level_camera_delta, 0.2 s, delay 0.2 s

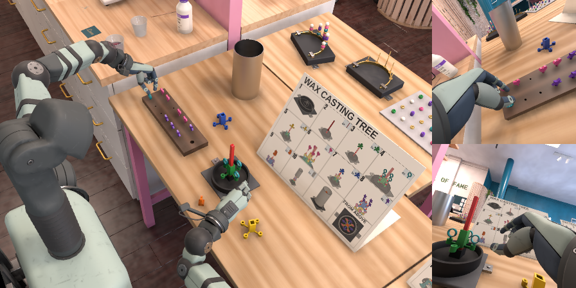R 77 1007 702, 27 49 83, 69 -70 19, 17, tips 13 19 105, 13 59 105, 5 37 62, -8 34 56. L -202 1017 1106, 25 93 -27, -75 1 -66, 5, tips 12 -27 105, 13 -52 106, 5 -37 62, -8 -34 56. Base. Camera 1093, 1 76 65, 100 -1 0

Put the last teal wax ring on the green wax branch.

R500500500500500500499t500500500i500500500m500500500r500500500 L490511512500500500501t500500500i500500500m500500500r500500500 B500500500
